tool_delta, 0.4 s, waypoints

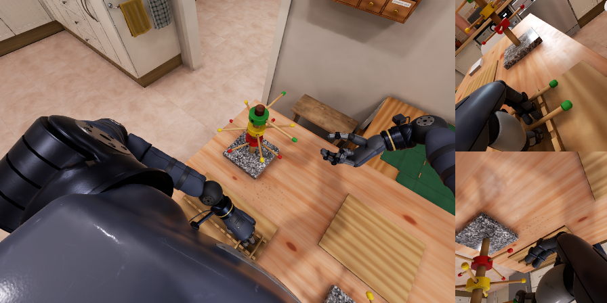R 314 518 336, -92 14 37, -3 91 -42, 42, tips 15 18 125, 24 76 126, 7 75 125, -9 40 66, -21 39 59. L 48 731 94, 15 98 -12, -76 19 62, 13, tips 15 -33 125, 23 -61 126, 6 -60 125, -10 -40 66, -21 -39 59. Base. Head 38 59. Camera 762, 0 86 51, 100 0 0

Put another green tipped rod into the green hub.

R500500499t500499499i500501500r500500500l500500500 L500500500500500500487t500493500i500507500m500505500r500500500l500500500 B500500500
